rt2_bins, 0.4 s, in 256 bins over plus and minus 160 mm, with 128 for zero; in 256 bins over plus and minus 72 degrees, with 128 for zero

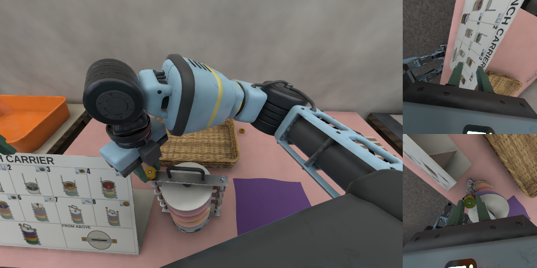R 385 29 1045, 0 1 -100, 61 -79 0, 27. L 439 279 1131, 0 0 -100, 97 -25 0, 32. Base. Head -18 46. Camera 162 -25 1370, 66 -22 -72, -31 -95 0

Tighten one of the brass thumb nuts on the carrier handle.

0 128 128 128 128 129 68 198 128 128 128 128 128 128 180 128 128 128 128 128
